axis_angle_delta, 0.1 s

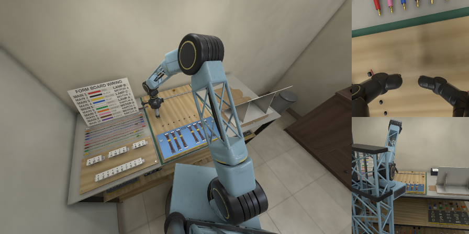R 598 429 49, -7 -8 -99, 96 28 -9, 27, tips 0 -26 158, 30 122 159, 0 24 161, -30 125 157. Base. Head 7 54. Camera 13 212 827, 59 7 -81, 12 -99 0

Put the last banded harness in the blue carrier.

position: 1.1 2.8 -0.5; rotation: -0.05 0.04 1.00 10.5; gripper: 2.7; thumb: 0.0 0.0 0.1; index: 0.0 0.3 -0.3; middle: 0.0 0.0 0.0
base: 0.0 0.0 0.0
